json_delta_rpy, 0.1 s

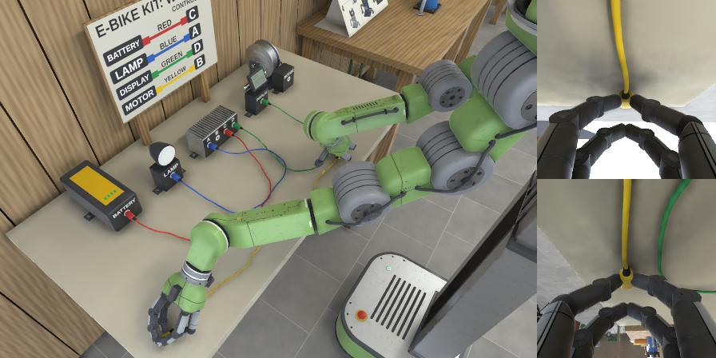R 423 -27 883, -2 -61 -79, 100 -4 0, 7, tips 18 -11 146, 18 12 146, -18 5 145, -18 -4 145. L 451 709 884, 3 72 -69, -100 4 0, 7, tips 19 10 145, 18 -13 145, -18 -5 145, -18 4 145. Base. Camera 104 797 1713, 39 -53 -75, -80 -59 0

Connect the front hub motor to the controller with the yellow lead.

{"right": {"position": {"x": -0.5, "y": -0.2, "z": 5.1}, "grip": 0.00}, "left": {"position": {"x": 0.1, "y": 0.0, "z": 5.8}, "grip": 0.00}}
